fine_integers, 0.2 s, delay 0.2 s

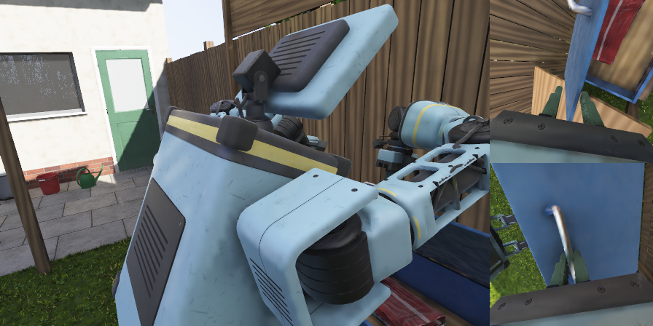R 514 -29 445, -23 0 -97, 97 0 -23, 12. L 460 193 466, 62 0 -78, -78 0 -62, 35. Base. Camera -182 -483 776, 45 85 -28, 87 -48 -6
51412,-2852,44528,-21013,-20946,2438,1162,46030,19319,46631,-18311,18354,-6443,3503,0,0,0

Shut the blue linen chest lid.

51617,-2843,44479,-20986,-20992,2405,584,43476,19754,49075,-18618,18486,-6129,4503,-13,15,0
